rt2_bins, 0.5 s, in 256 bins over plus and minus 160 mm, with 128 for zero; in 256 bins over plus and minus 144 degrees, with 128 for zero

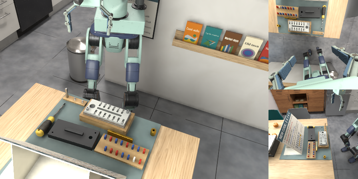R 424 -84 343, 0 0 -100, 0 -100 0, 138. Base. Camera 1301 46 864, -73 6 -68, 0 100 9

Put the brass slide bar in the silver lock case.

0 128 128 128 128 128 128 0 148 136 128
